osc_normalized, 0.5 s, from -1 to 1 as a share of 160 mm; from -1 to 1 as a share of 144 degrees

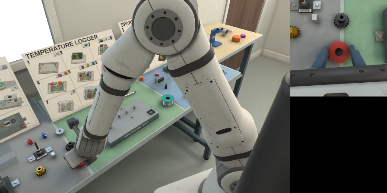R 367 380 21, 49 24 -84, 44 -90 0, 49. Camera -158 328 644, 75 -28 -60, -36 -93 -1

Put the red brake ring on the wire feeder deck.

[0.229, -0.288, 0.503, -0.002, 0.000, -0.063, 0.29]
